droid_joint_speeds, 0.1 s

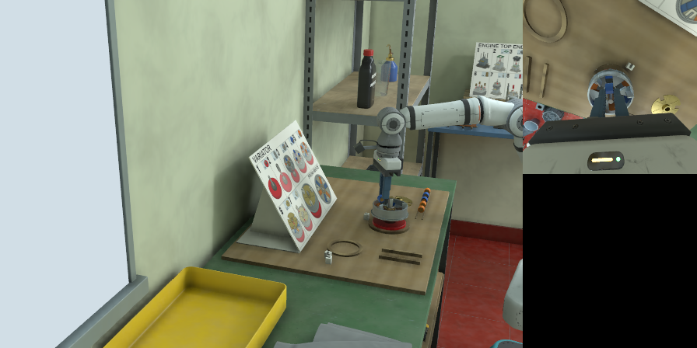R joints -32 21 76 0 82 -7, 531 288 120, 2 0 -100, 63 -78 1, 14. Torso joints 239. Base. Camera -25 1949 799, 48 -81 -34, -86 -51 0

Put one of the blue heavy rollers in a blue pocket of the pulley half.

[-0.01, 0.00, 0.07, 0.00, -0.07, 0.01, 0.90, 0.000, 0.000, 0.000, 0.00]
